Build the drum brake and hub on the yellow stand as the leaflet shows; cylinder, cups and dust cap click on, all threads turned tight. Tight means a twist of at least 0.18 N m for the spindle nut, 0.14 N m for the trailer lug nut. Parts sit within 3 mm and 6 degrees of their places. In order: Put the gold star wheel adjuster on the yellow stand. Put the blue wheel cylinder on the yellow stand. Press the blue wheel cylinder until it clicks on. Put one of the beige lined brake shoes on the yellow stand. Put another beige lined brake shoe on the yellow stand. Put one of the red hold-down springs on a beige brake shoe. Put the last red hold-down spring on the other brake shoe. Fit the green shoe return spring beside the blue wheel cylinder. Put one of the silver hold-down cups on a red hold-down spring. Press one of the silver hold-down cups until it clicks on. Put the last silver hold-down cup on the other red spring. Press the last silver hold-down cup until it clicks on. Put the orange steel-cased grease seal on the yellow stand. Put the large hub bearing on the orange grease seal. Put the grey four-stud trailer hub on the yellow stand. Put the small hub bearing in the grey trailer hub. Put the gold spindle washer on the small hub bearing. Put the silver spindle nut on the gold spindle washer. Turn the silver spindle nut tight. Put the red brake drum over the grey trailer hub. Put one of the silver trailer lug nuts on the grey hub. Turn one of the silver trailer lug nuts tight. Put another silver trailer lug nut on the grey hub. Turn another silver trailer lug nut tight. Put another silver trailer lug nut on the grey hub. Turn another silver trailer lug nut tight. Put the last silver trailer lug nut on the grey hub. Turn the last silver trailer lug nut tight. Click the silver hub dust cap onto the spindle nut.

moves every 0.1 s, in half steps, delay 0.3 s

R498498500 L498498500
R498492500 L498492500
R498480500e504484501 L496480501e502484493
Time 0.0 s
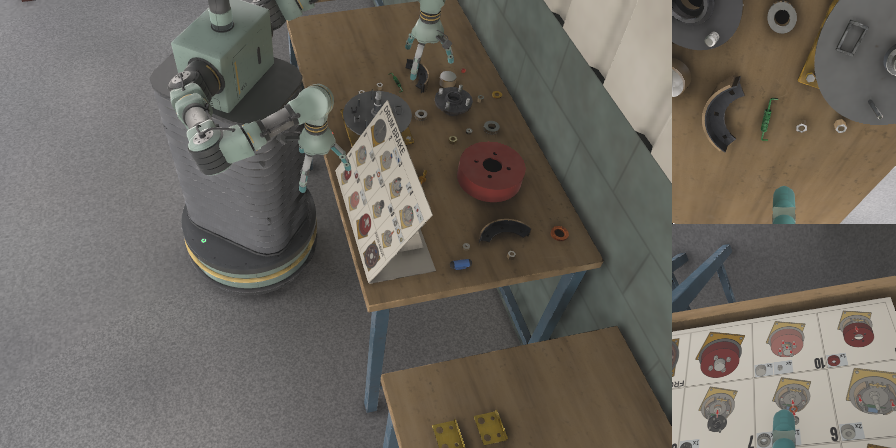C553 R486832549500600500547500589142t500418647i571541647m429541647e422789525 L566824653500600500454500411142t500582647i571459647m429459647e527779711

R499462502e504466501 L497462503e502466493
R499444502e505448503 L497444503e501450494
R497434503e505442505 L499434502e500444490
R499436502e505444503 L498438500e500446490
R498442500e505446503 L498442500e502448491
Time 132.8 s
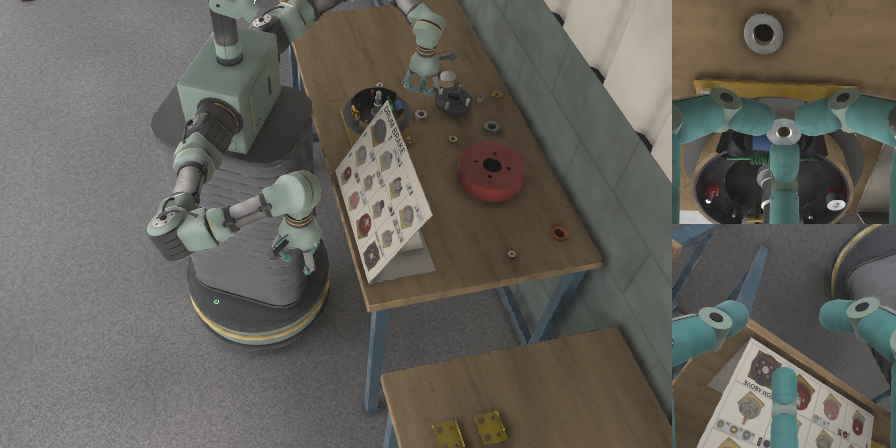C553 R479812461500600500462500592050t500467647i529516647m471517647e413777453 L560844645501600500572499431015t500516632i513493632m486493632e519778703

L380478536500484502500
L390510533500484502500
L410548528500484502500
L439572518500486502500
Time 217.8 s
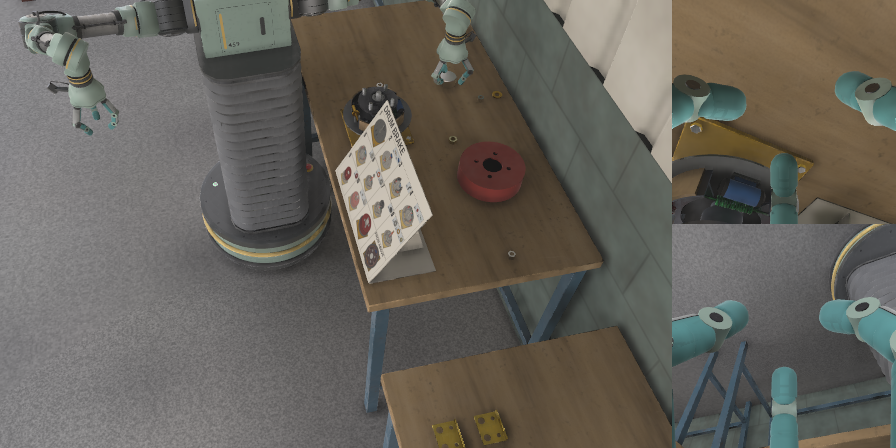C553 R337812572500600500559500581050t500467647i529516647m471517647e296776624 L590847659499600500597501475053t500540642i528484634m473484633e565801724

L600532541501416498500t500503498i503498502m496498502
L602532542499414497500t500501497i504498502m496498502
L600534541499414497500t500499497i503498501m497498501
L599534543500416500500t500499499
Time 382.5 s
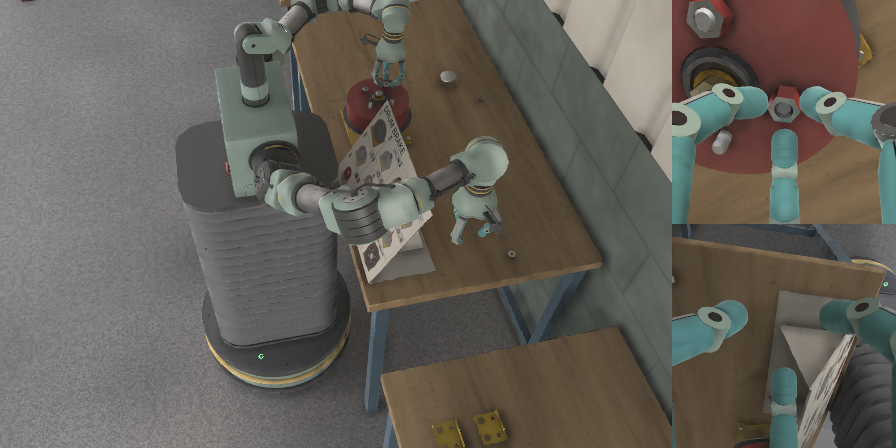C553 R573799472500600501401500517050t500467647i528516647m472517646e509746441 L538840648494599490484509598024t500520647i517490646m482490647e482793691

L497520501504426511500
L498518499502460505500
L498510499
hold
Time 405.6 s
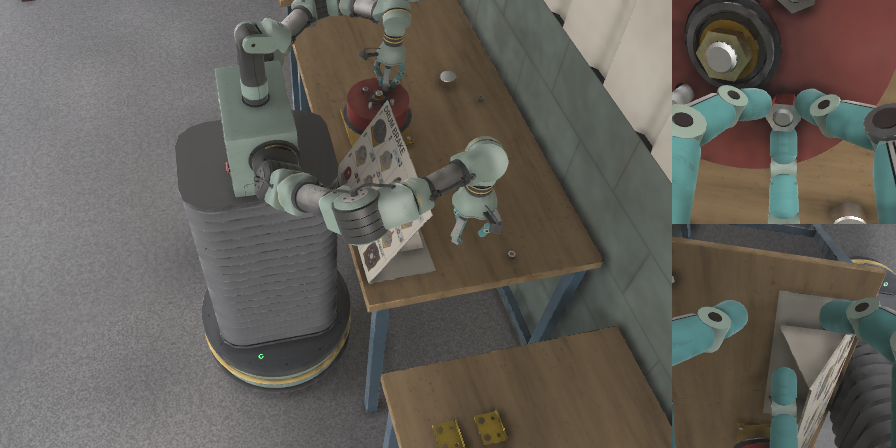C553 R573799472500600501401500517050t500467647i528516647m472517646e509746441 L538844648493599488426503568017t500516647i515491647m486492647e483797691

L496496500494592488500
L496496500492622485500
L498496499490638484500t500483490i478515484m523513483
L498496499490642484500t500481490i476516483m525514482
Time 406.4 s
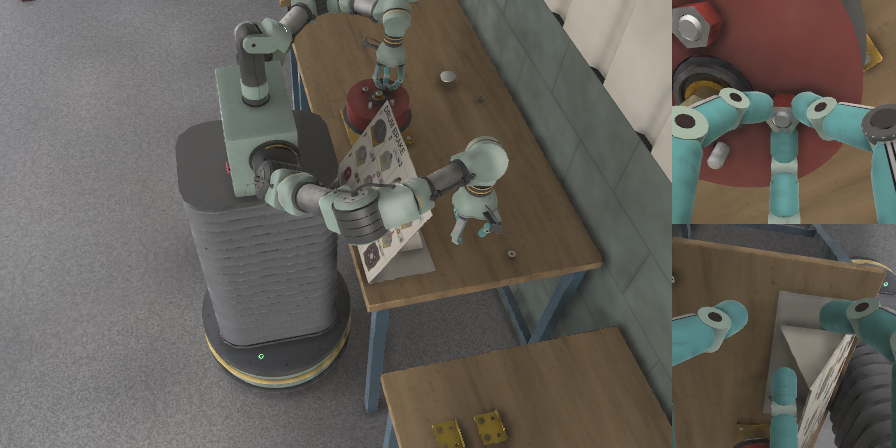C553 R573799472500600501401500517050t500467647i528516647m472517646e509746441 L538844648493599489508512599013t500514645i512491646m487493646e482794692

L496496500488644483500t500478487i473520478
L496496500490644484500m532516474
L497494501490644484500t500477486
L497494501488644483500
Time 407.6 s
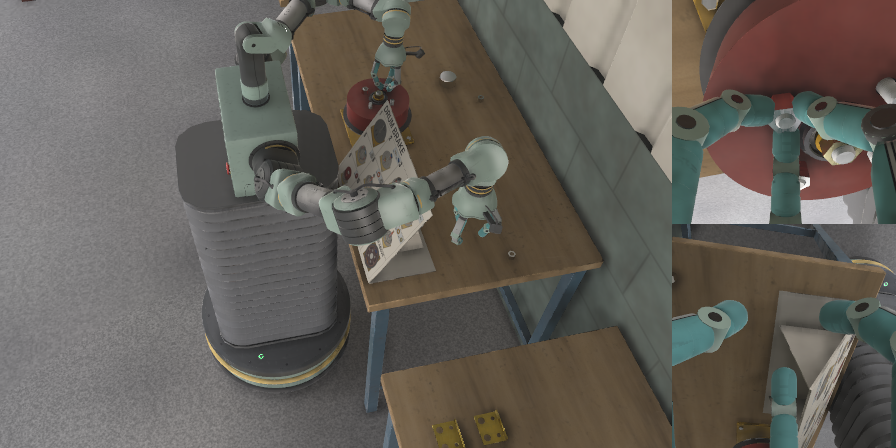C553 R573799472500600501401500517050t500467647i528516647m472517646e509746441 L538844648493599489537492407012t500515646i511492644m487494646e481785692

L496496500488644483500t499475484i476518481m532513475
L496494500491618487500
L496496500495574493500
L495496502497532496500t499475484i479523481m535510475
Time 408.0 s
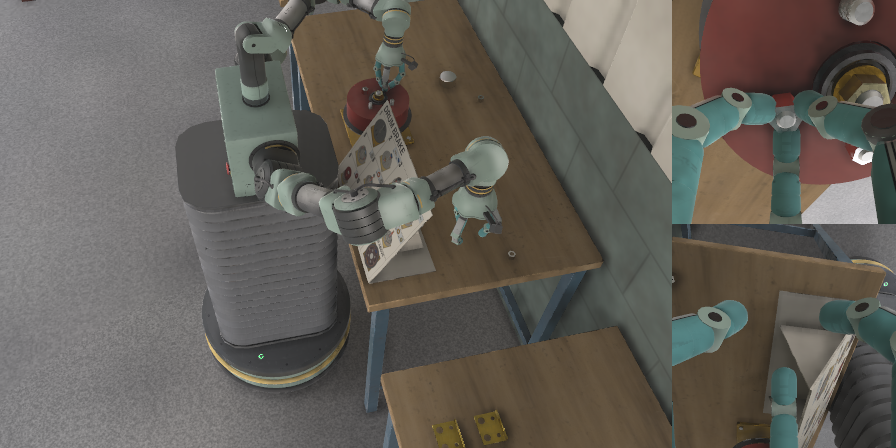C553 R573799472500600501401500517050t500467647i528516647m472517646e509746441 L538844648493599489453487413012t500515646i511492644m487495646e481782691

Lt499475484i481525481m536509474
hold
L496496503t499475484i481527481m536508474
Lt499481489i482519486m529509481
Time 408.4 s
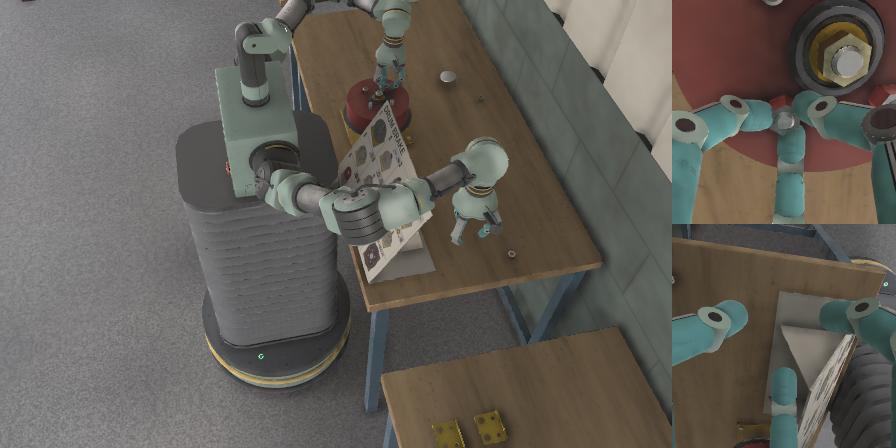C553 R573799472500600501401500517050t500467647i528516647m472517646e509746441 L538844648493599489421488440013t500515646i508489644m485497646e481782691

L496494503t500493497i494507497m511502496
L496492503t500501500i500499500m499500500
L495484502t500502500i502499500m499499500
L496474503t500502499i502499499m498498499
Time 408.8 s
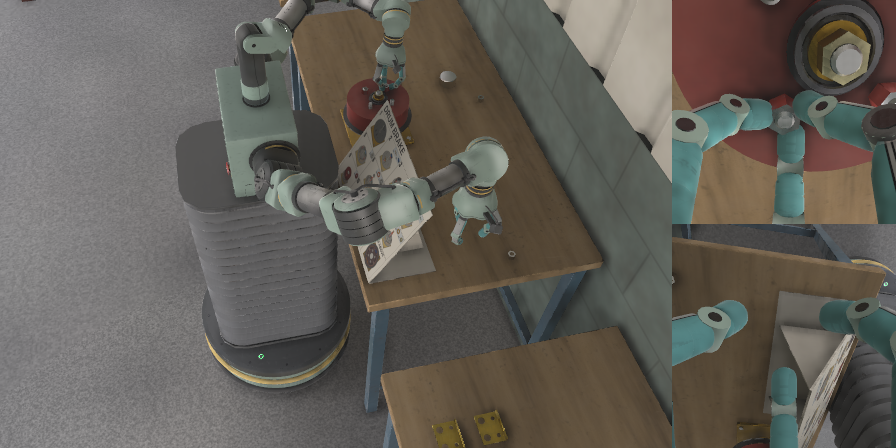C553 R573799472500600501401500517050t500467647i528516647m472517646e509746441 L538844648493599488421488440013t500515646i509489644m485497646e481782691

L497460501t500502500i502500499m498498500
L498452499t500502500m497498500
L498462499t500502500i503501501m498497500
Li504502501m499496500
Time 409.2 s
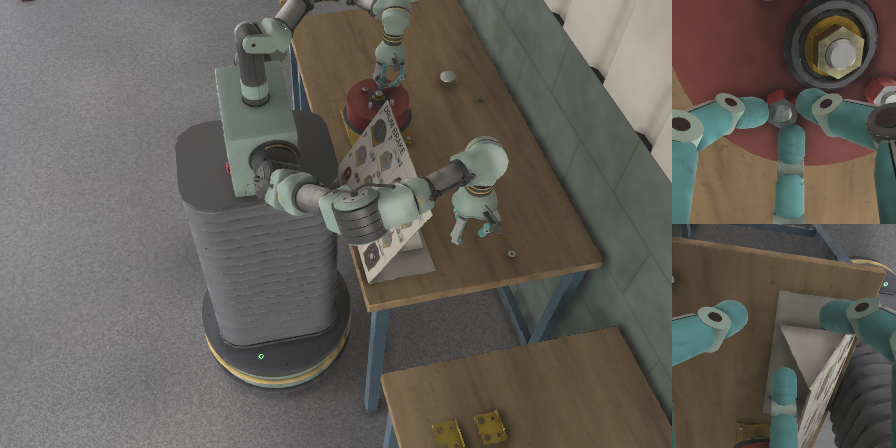C553 R573799472500600501401500517050t500467647i528516647m472517646e509746441 L538841649493599488421487440019t500518646i511487645m484496646e481780691

Li504502501
Li503501501m500497500
hold
Li502500501m500499501
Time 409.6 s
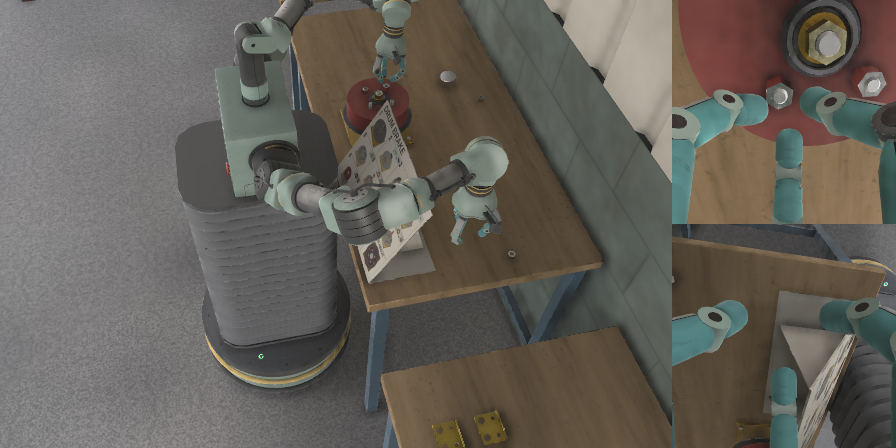C553 R573799472500600501401500517050t500467647i528516647m472517646e510746441 L538836648493599488421487440023t500520646i514488645m482493646e480778691

Le503484495
Le502468492
Le502454487
L498496499e502452486
Le502448483
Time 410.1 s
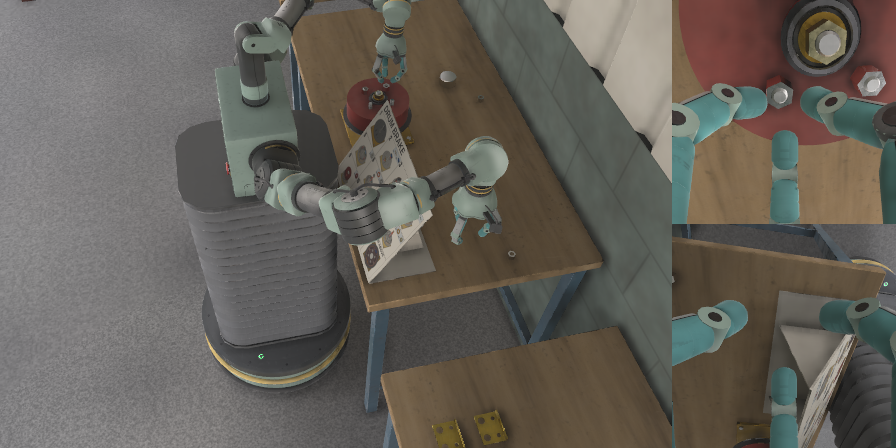C553 R573799472500600500401500517050t500467647i528516647m472517646e509746441 L538836648493599488421487440025t500520646i518489646m481490647e480776690

Le502448481
Le504446478
Le505446476
Le507444472
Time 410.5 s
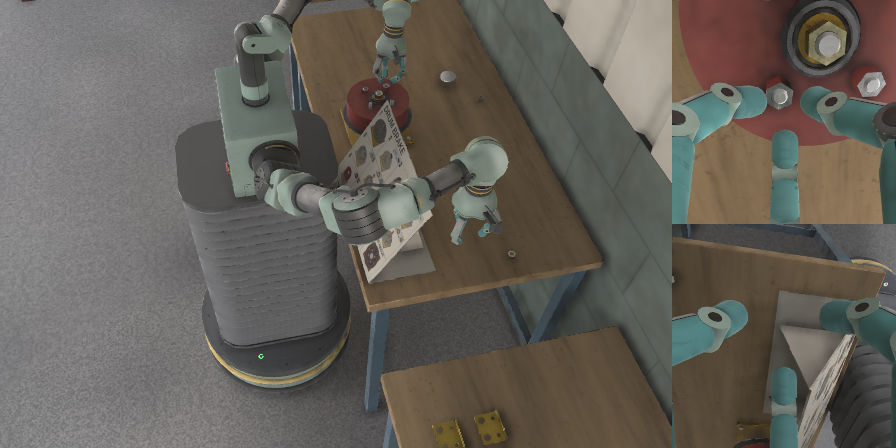C553 R573799472500600501401500517050t500467647i528516647m472517646e509746441 L538836648493599488421487440025t500520646i518489647m481490647e480767688

Le508454475
hold
hold
hold
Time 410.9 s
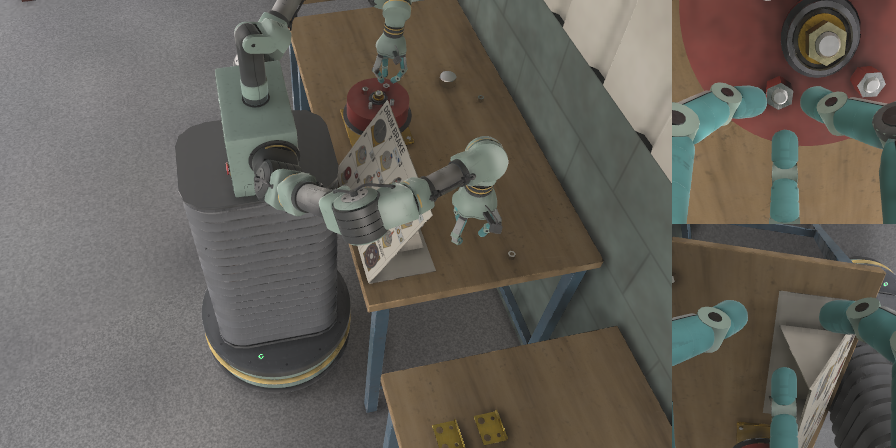C553 R573799472500600501401500517050t500467647i528516647m472517646e509746441 L538836648493599488421487440025t500520646i518489647m481490647e480760685

hold
L525494508503478499500t500504500i503499500m498498500e517512497
L554492517504456497500e531526495
L584500525506434496500e550546493
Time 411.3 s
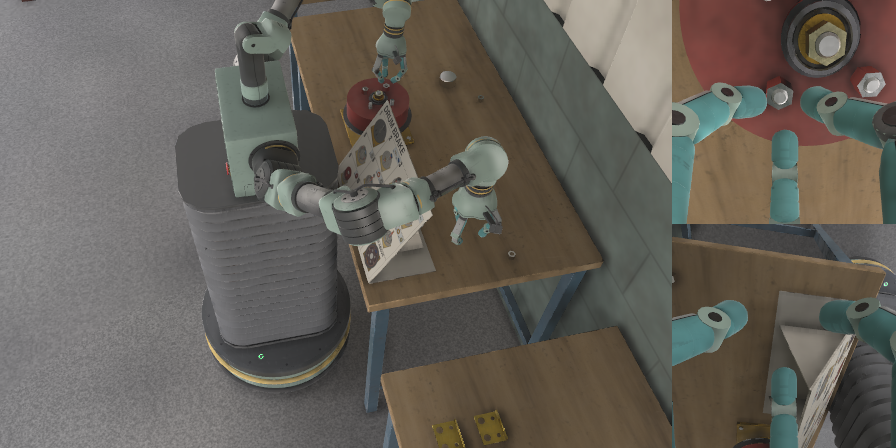C553 R573799472500600501401500517050t500467647i528516647m472517646e510746441 L538836648493599488421487440025t500520646i518489647m481490647e480756683

L595514528508424497500e562554488
L599530530507418499500e569546476
L597540529507418499500e575540465
L592552526509418500500
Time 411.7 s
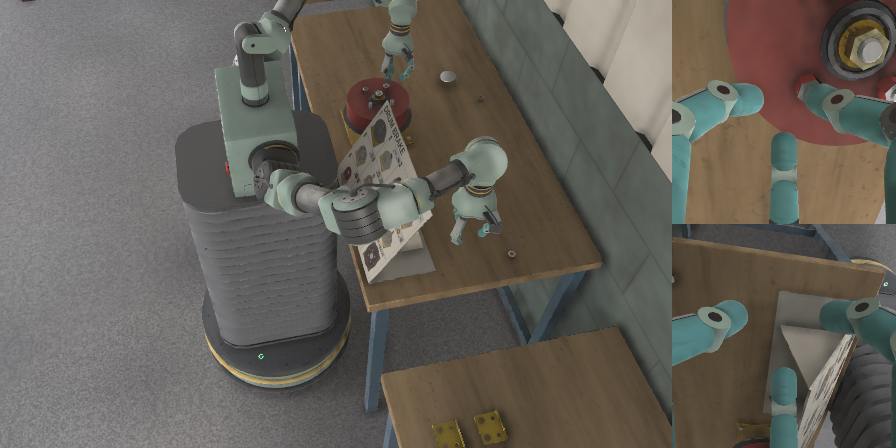C553 R573799472500600501401500517050t500467647i528516647m472517646e510746441 L546835651496599489435489425031t500524646i520488647m480488647e484760683

L586560524509418500500
L584566525509418500500
L582568524508418502500
L574562522508426502500
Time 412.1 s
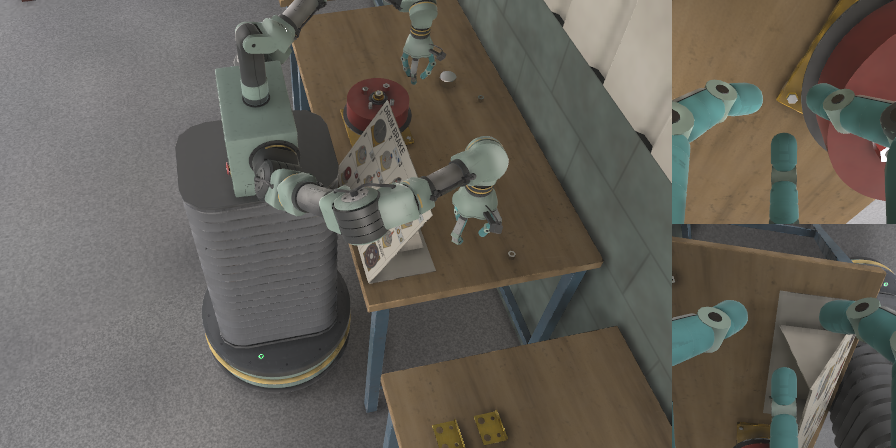C553 R573799472500600500401500517050t500467647i528516647m472517646e509746441 L565843656500600494484494401032t500524646i521488647m480488647e499769676

L562554519505436503500
L539532512504458500500
hold
hold
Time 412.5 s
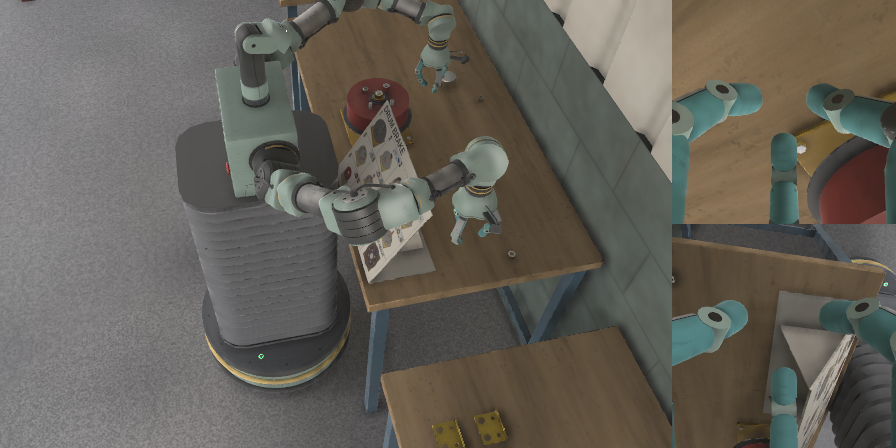C553 R573799472500600501401500517050t500467647i528516647m472517646e509746441 L578854660500600498526498403032t500524646i521488647m480488647e509776669

L496498500
hold
hold
B499496496
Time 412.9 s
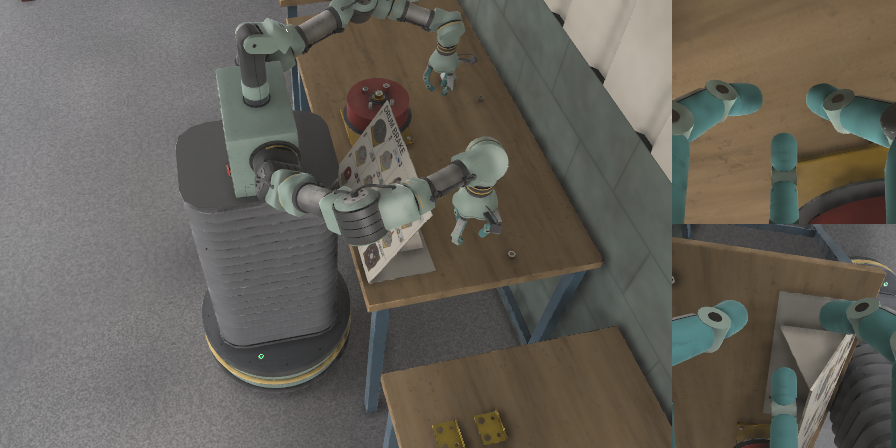C553 R573799472500600501401500517050t500467647i528516647m472517646e509746441 L583858661500600500543500410032t500524646i521488647m480488647e514781664

B497486486
B494472471
B490459458
B488450449
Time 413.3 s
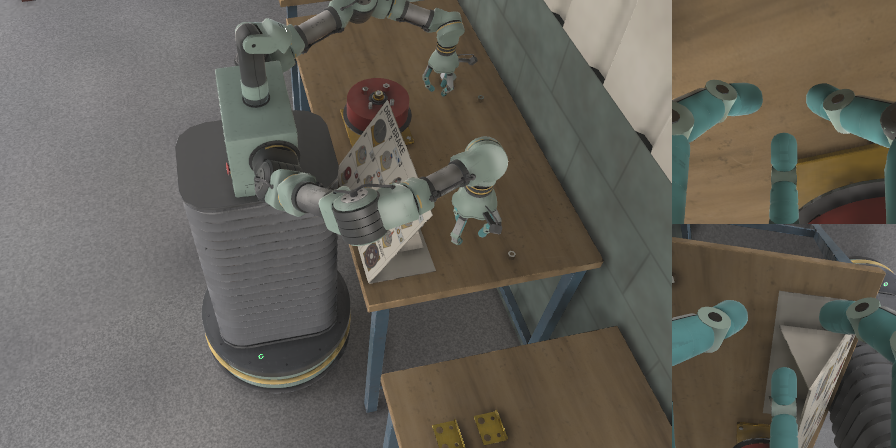C553 R573799472500600500401500517050t500467647i528516647m472516646e509746440 L583859661501600500543500410032t500524646i521488647m480488647e514781663

B487446446
B487449448
B489457456
B492468467
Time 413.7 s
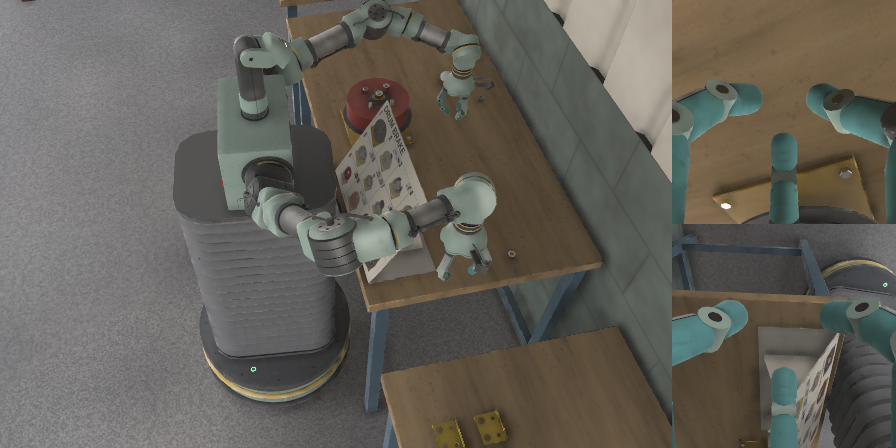C553 R560800435500600501405500530050t500467647i528516647m472517646e488747408 L595858621501600500530500405032t500524646i521488647m480488647e529780629

B496483481
B500492490
B506487484
B511472469
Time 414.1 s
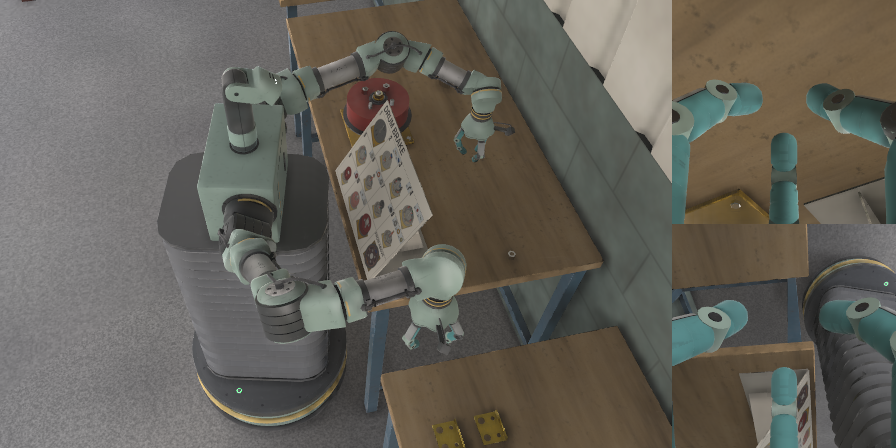C553 R543799403501600501409500541050t500467647i528516647m472517646e473746390 L601858584501600501518501402032t500524646i521488647m480488647e535781605

B515459455
B518450446
B519448443
B517452448
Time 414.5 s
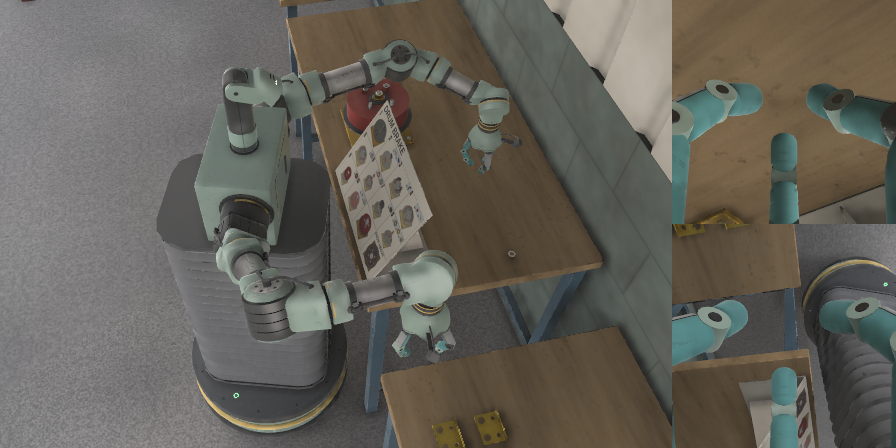C553 R540797398500600499411501545050t500467647i528516647m472517646e469746383 L606859574500600498514498401032t500524646i521488647m480488647e541781594

B513462459
B508476473
B503491489
hold
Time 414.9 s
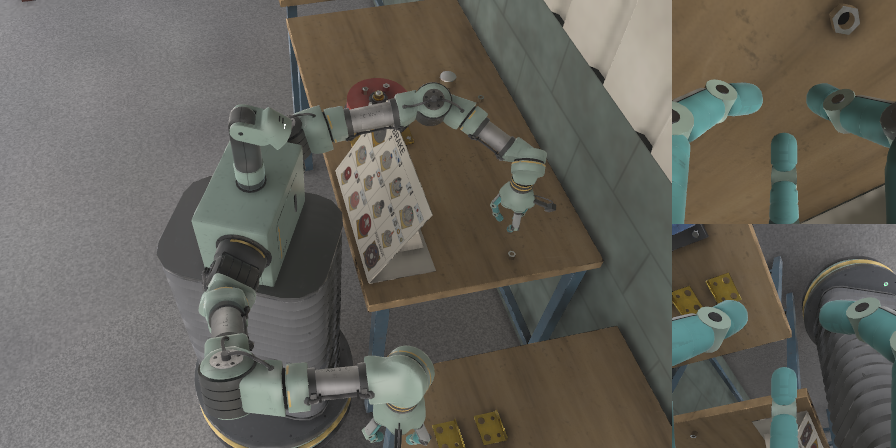C553 R524801354500600502420499560050t500467647i528516647m472517646e452747358 L618858518500600501497501400032t500524646i521488647m480488647e558781555

hold
hold
hold
hold
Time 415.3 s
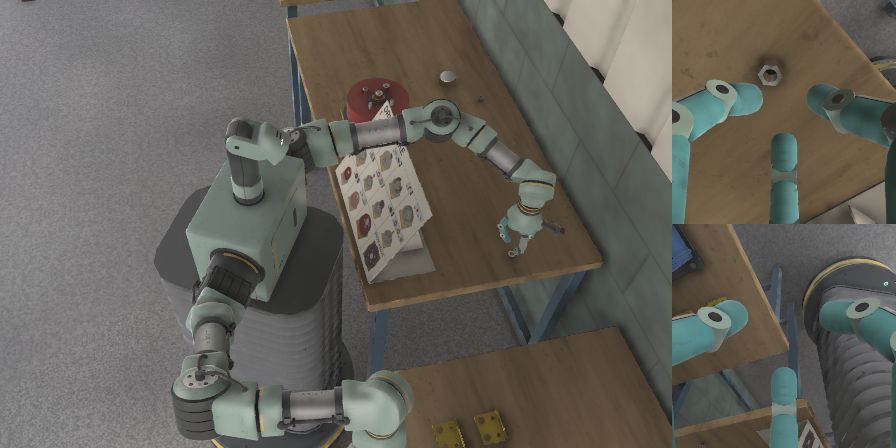C553 R517799347501600500423501563050t500467647i528516647m472517646e446746351 L620858506501600500493500400032t500524646i521488647m480488647e561781544

hold
hold
hold
hold
